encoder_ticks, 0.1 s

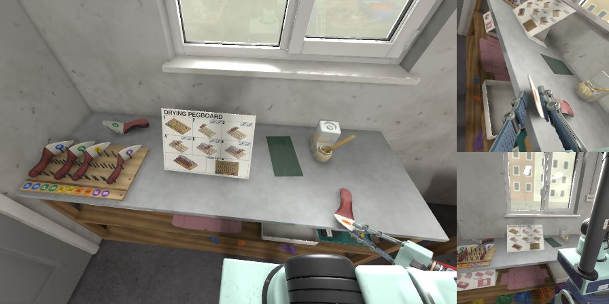R joints 87 73 6 88 43 77 -37, 280 -311 49, 66 66 -37, 62 -18 76, 25. Torso joints 409. Base. Head 6 49. Camera -2 143 762, 66 7 -75, 10 -99 0
3038,2884,2118,3049,2538,2921,1625,25,409,0,0,2048,2114,2603

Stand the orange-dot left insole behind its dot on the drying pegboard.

3032,2885,2123,3063,2546,2903,1620,25,409,0,0,2048,2112,2602
